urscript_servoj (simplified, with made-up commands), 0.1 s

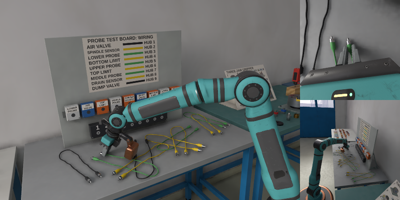R joints -26 14 95 -7 44 -166, 810 344 17, 44 12 -89, 27 -96 0, 13. Base. Camera 12 948 582, 61 -74 -30, -78 -62 -5
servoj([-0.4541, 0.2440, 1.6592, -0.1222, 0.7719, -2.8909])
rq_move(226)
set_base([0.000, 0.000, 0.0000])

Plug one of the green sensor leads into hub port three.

servoj([-0.4534, 0.2431, 1.6578, -0.1215, 0.7741, -2.8921])
rq_move(255)
